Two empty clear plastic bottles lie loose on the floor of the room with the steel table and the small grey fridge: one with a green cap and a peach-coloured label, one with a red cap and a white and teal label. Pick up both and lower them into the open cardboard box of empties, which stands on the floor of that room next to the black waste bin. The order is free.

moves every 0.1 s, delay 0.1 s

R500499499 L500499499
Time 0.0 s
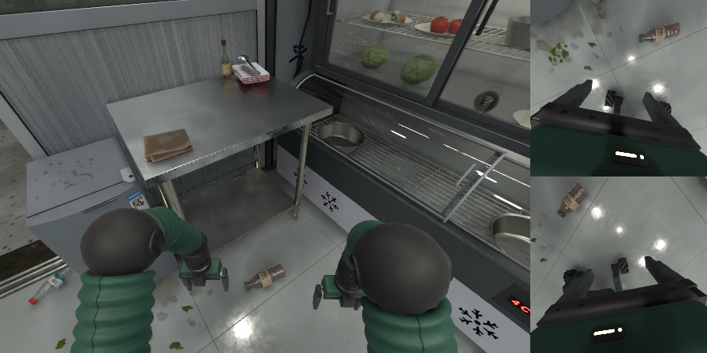C543 R551699319500600500600500498110e534564281 L451707336500600500600500499110e451573294

B504498495
L500498500 B514491481
R501499501 B526483464
B537475450
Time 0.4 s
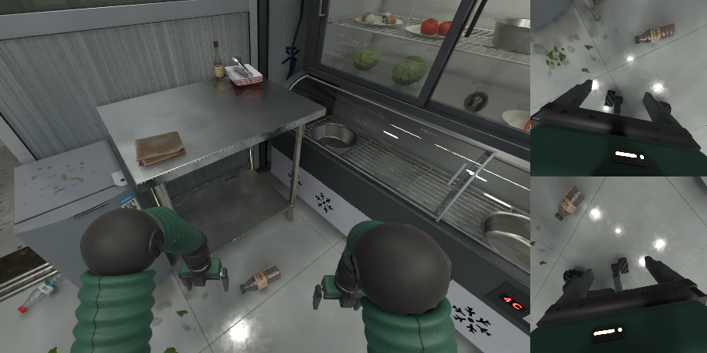C542 R553698320501600500600499498110e536564282 L452707337501600500600499499110e453573295

B543471441
B544470439
B540473444
B533479454
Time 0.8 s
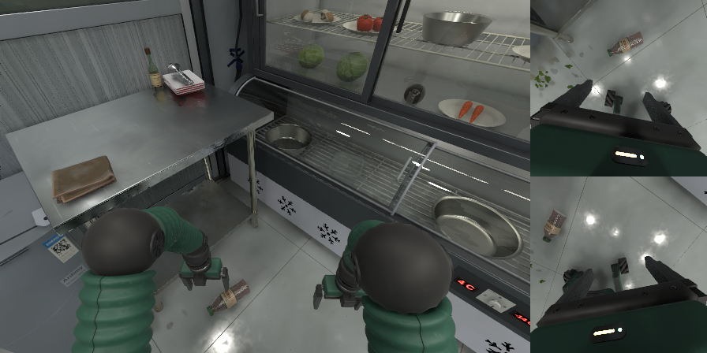C543 R551699319500600500600500498110e534564281 L451707336500600499600500499110e451573293

B522486469
B509494486
hold
hold
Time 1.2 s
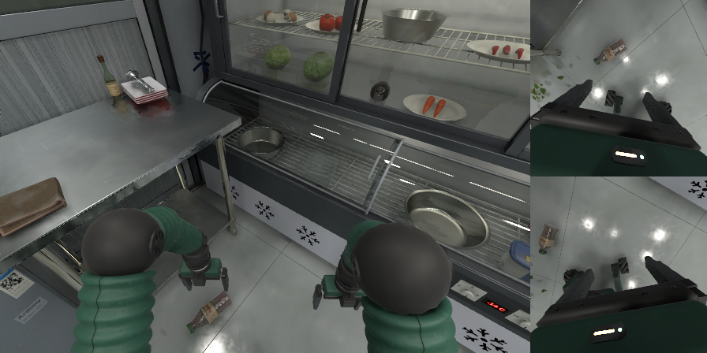C543 R550699319500600500600500499110e533564281 L450707336500600500600500499110e450573294

hold
hold
hold
hold
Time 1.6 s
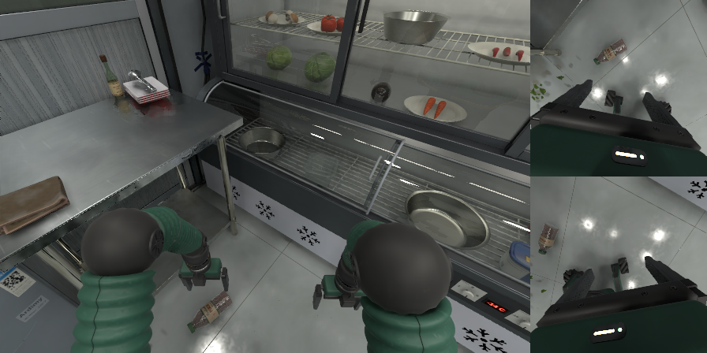C543 R551699319500600500600500498110e534564281 L451707336500600500600500499110e451573294

hold
hold
R500501499 L500501499
R500506499e500508501 L500506499e500508501
R500512500e500515500 L500512500e500514500
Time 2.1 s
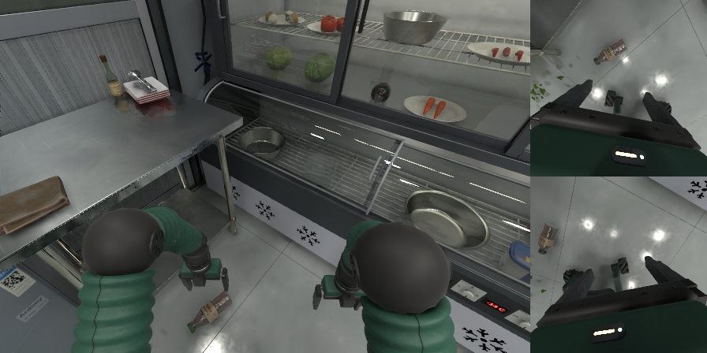C543 R551699319500600500600500499110e534564282 L451708336500600500600500499110e451573294

R500517500e500520499 L500517500e500519499
R500520500e500522501 L500520500e500522501
R500524499e500524504 L500524499e500525503
R500524499e500524504 L500524500e500524503
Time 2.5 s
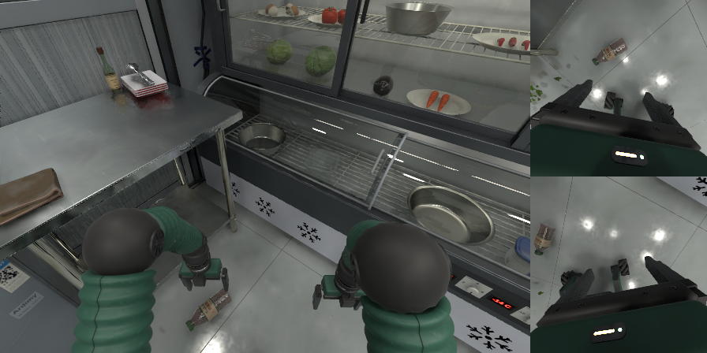C543 R551700319500600500600500499110e534565282 L451708336500600500600500499110e451574295

R500521500e500523502 L500521500e500523501
R500521500e500522501 L500520499e500522501
R500519499e500521501 L500519499e500521500
R500519499e500521501 L500520499e500521501
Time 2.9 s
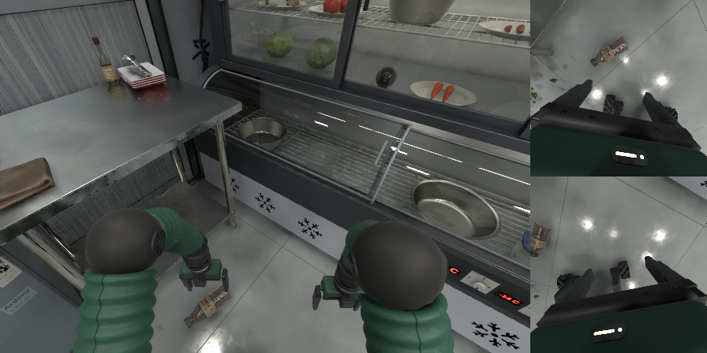C543 R551700319500600500600500498110e534565283 L451709336500600500600500499110e451574295

R500518500e500520500 L500518499e500521500
R500520500e500522501 L500519499e500521500
R500519499e500521500 L500518500e500521500
R500519499e500521500 L500519500e500522501
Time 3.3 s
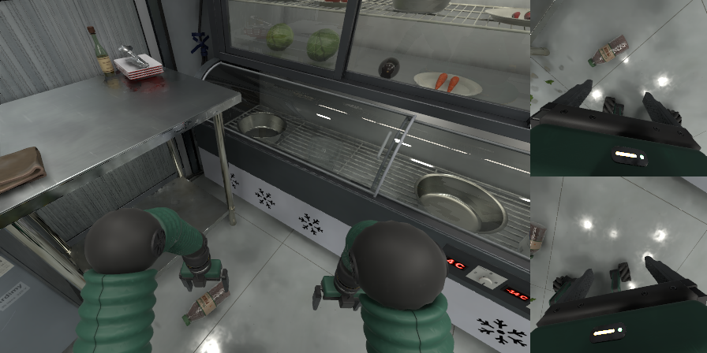C543 R551700319500600500600500499110e534565283 L451709336500600500600500499110e451574295

R500519500e500522501 L500520500e500522501
R500519500e500521500 L500519499e500521500
R500520500e500522501 L500519500e500522500
R500519499e500522500 L500519500e500522500
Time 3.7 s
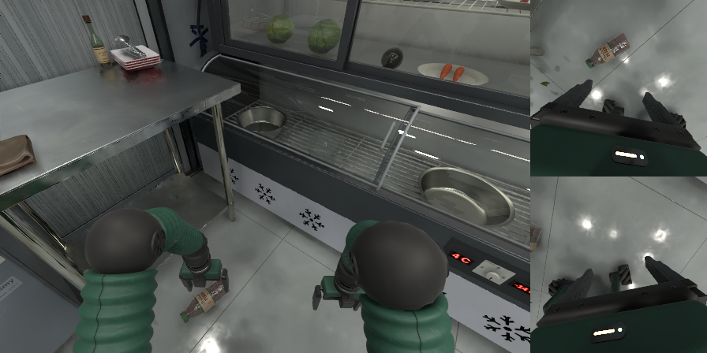C543 R551700319500600500600500499110e535564283 L451709336500600500600500499110e451573295

R500519499e500522500 L500520500e500522500
R500520500e500522501 L500520499e500522501
R500520500e500522501 L500519499e500521501
R501519500e500521501 L500519500e500521500
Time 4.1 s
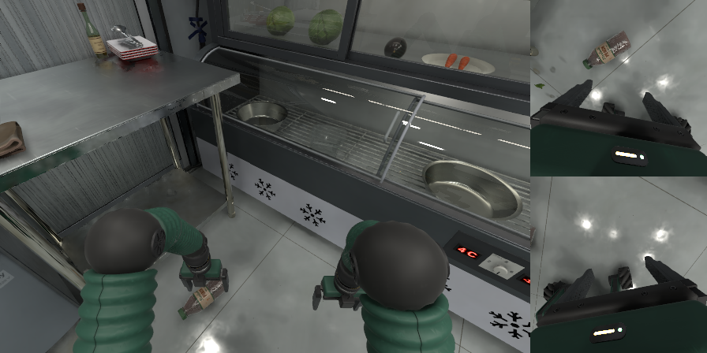C543 R551700319500600500600500499110e535564283 L451709336500600500600500499110e451573295

R500517499e499520499 L500517500e500520499
R500513500e498518496 L500513500e500517497
R500507500e499512497 L500507499e500511497
hold
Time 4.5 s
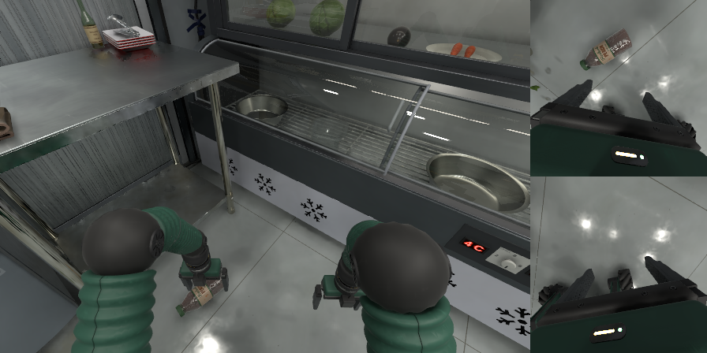C543 R551698319500600500600500498110e534564281 L451707336500600500600500499110e451573294

hold
hold
hold
hold
L497505504500504500497
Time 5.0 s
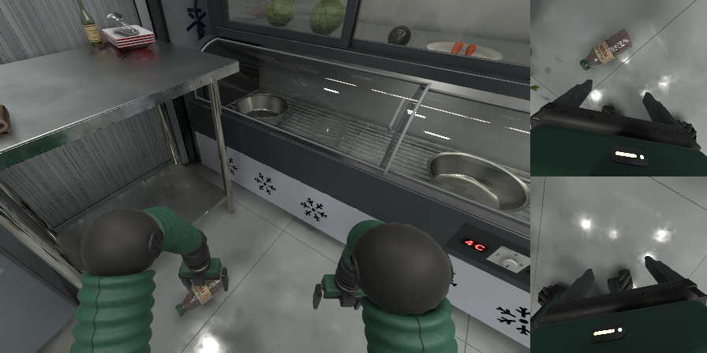C543 R551698319500600500600500499110e534564281 L451707336500600500600500499110e451573294

L493510509500509500500
L489515512500514500500
L487518514501516500500
L486520515501517500500
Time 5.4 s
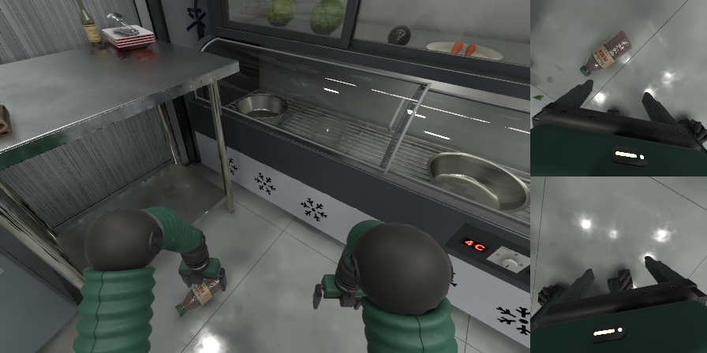C543 R551698319500600500600500499110e534564281 L447712340500600499599500483107e446579299

L486520516500518500500
L487520516500518500500
L487521515501517500500
L487521514501517500500
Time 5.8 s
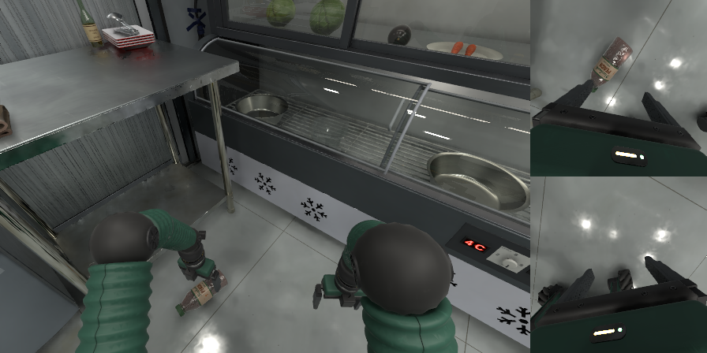C543 R551698319500600500600500499110e534564281 L442721347500600499591500458107e440589305

L488521513501518500500
L489523512501518500500
L491524511501517500500
L494521507501514500500
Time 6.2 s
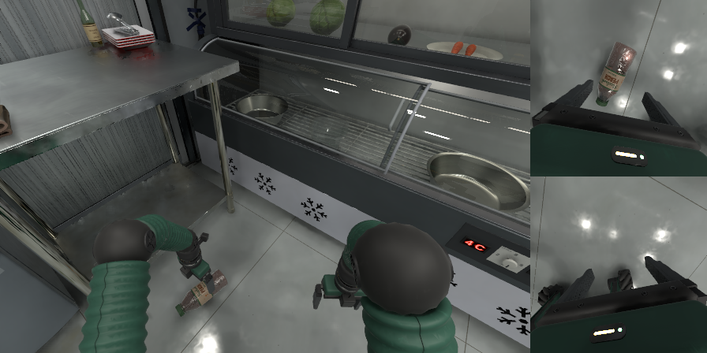C543 R551698319500600500600500499110e534564281 L437732352500600499577499436107e435600309

L497516503501511500500
L499508501501506500500
hold
hold
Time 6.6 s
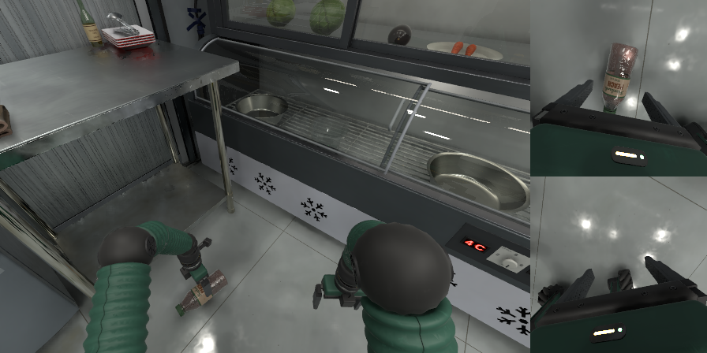C543 R551698319500600500600500499110e534564281 L436738354501600500567499426107e433605310

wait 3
L500498500
L500497500
hold
hold
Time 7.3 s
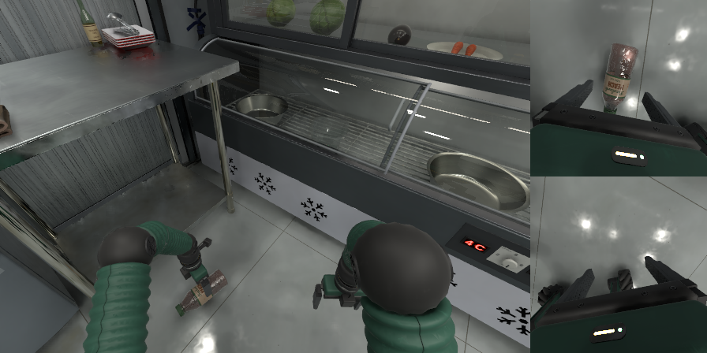C543 R551698319500600500600500499110e534564281 L436737354500600500567500426107e433604310

hold
L499519501
L498539502500501501500
L499545501
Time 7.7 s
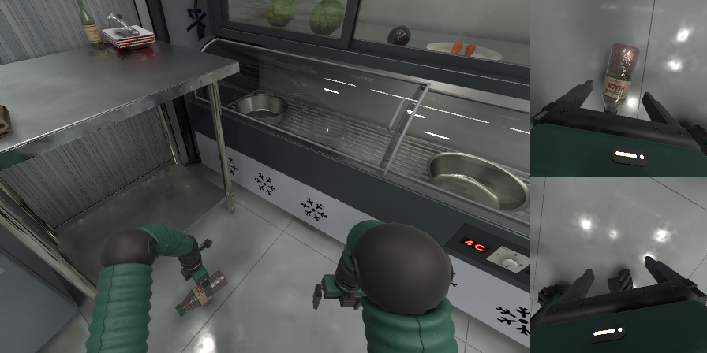C543 R551698319500600500600500499110e534564281 L435746354500600500567500426107e434612311

L500538501
L500531500500500500500
L500523500
L500511500
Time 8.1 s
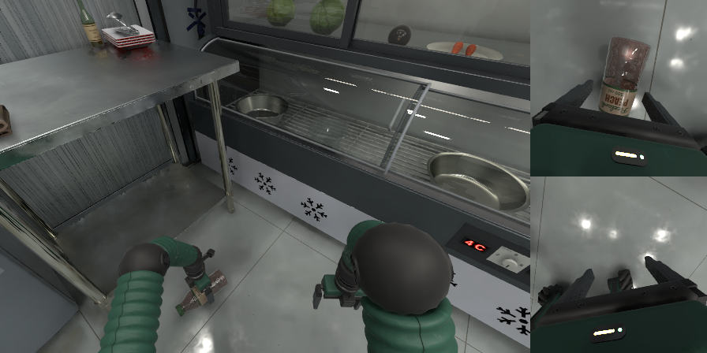C543 R551698319500600500600500499110e534564281 L435760355500600499567499426107e434626312

hold
hold
L500499500
L500499500500500500460
hold
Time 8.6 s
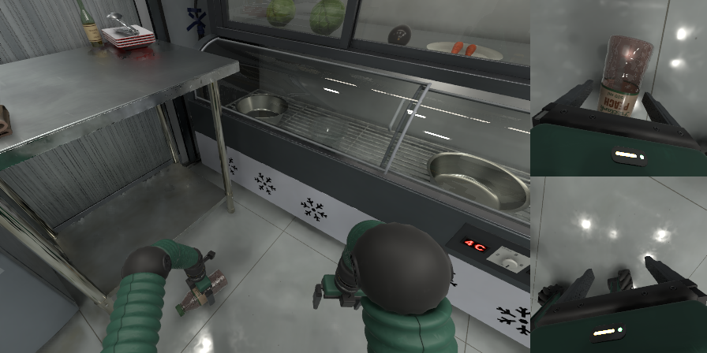C543 R551698319500600500600500499110e534564281 L435761355500600499567500426104e434627312

hold
hold
hold
hold
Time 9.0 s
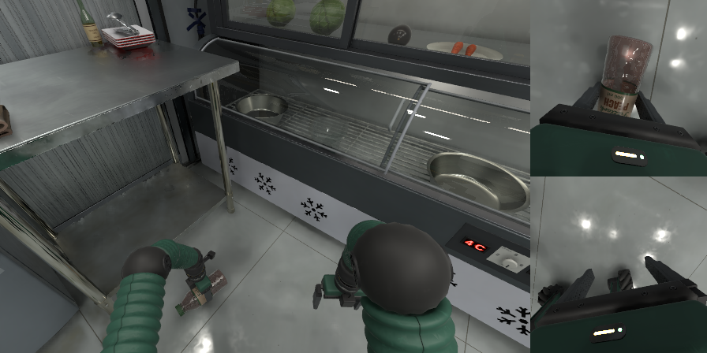C543 R551698319500600500600500499110e534564281 L435761355500600499567500426069e434627312

L500497500
L500489500
L500479500
L500467500
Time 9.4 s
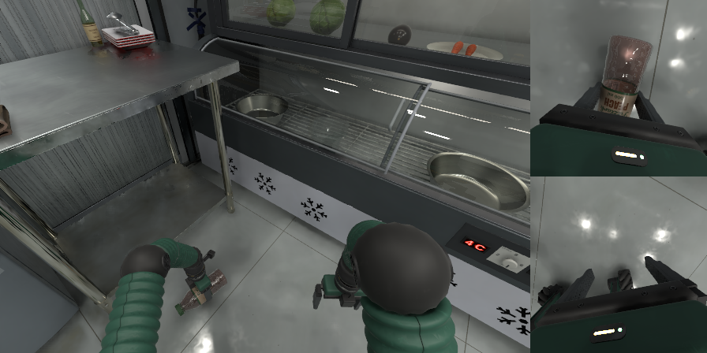C543 R551698319500600500600500499110e534564281 L435757355500600500567500426068e434623312

L501458499500501500500
L502450497500504500500
L504446495500508500500
L507445491500513500500
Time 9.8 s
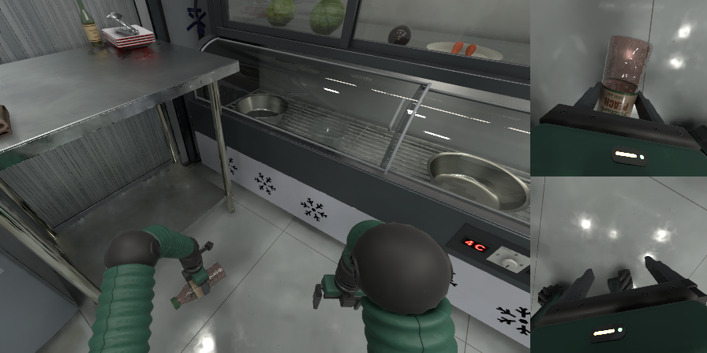C543 R551698319500600500600500499110e534564281 L436738354500600500562500422068e434604310

L509446487499515500500
L512448484499516500500
L515449481499516500500
L517451478499516500500
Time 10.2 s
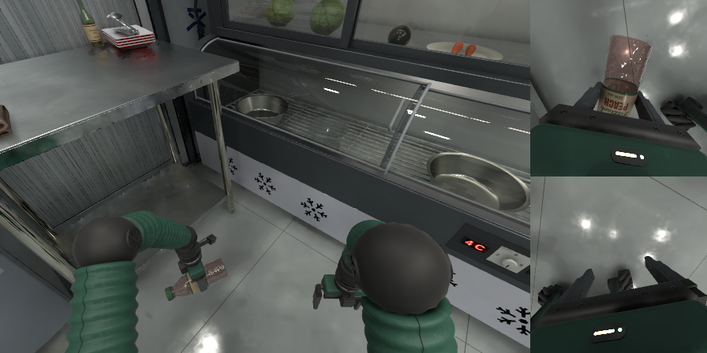C543 R551698319500600500600500499110e534564281 L441716347500600501543501410068e434584301

L517452477500517500500
L517452477499517500500
L518451477499516500500
L519452477499516499500
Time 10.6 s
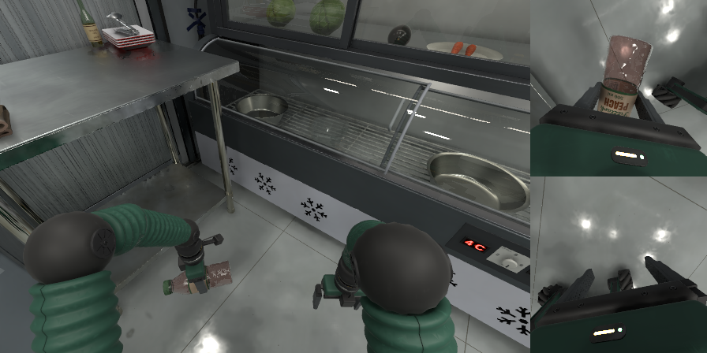C543 R551698319500600500600500499110e534564281 L447698339499600501523501403068e436571291

L518453477499516499500
L515460480499514500500
L512469485499511500500
L507482491
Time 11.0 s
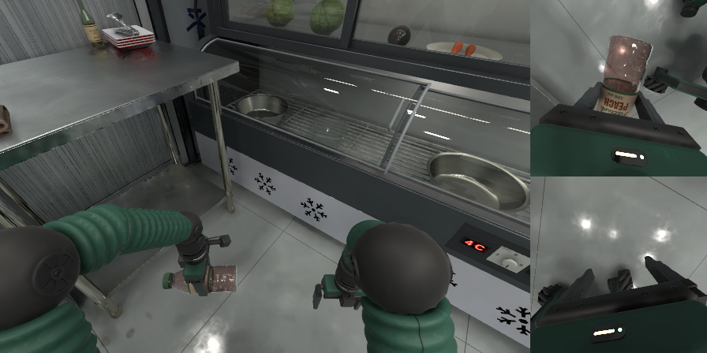C543 R551698320500600500600500499110e534564281 L455679330500600501500501400068e439558274

hold
hold
hold
hold
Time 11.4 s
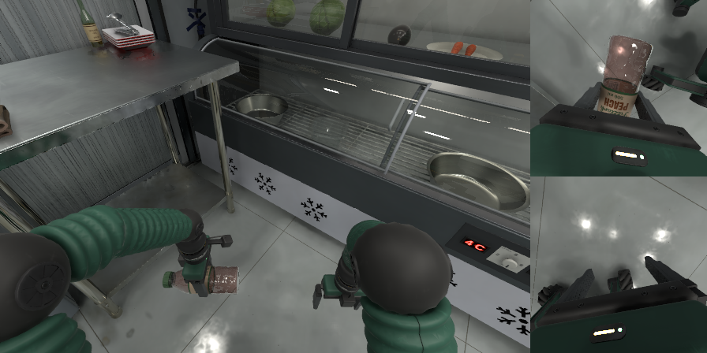C543 R551698319500600500600500499110e534564281 L455678329500600500499500400068e439557273

B499501505
B497502515
B496503525
B494504535
